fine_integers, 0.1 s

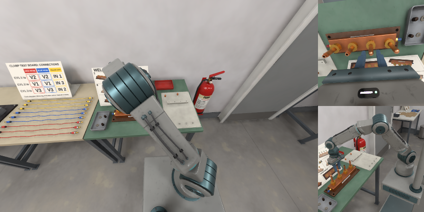R 495 341 151, 0 0 -100, -2 100 0, 30. Base. Head -2 50. Camera 1 147 678, 65 -3 -76, -4 -100 0
49530,34128,15086,372,-31385,-55,2992,0,0,0,-425,8665

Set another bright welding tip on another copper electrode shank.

49959,33508,17030,379,-31393,-56,2992,-2,4,0,-407,8663
